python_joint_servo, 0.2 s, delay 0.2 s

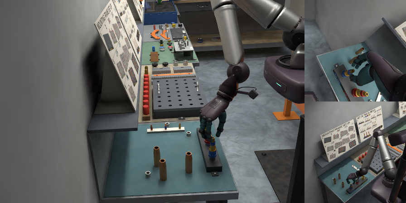R joints 29 58 45 136 23 -41 -60, 394 130 128, 0 0 -100, 90 44 0, 25, tips 15 27 124, 24 67 125, 7 67 125, -10 41 66, -22 39 60. Torso joints 877. Base. Camera 650 1075 753, -5 -89 -45, -100 8 -6
arm.servo_j([0.499, 1.013, 0.779, 2.370, 0.400, -0.710, -1.046])
arm.gripper.move(0.025)
arm.move_thumb(0.015, 0.027, 0.124)
arm.move_index(0.024, 0.067, 0.125)
arm.move_middle(0.007, 0.067, 0.125)
arm.move_ring(-0.010, 0.041, 0.066)
arm.move_little(-0.022, 0.039, 0.060)
torso.move(0.877)
base.move(0.000, 0.000, 0.000)

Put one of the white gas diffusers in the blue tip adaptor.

arm.servo_j([0.482, 1.103, 0.737, 2.341, 0.335, -0.759, -1.039])
arm.move_index(0.024, 0.067, 0.126)
arm.move_little(-0.021, 0.039, 0.060)
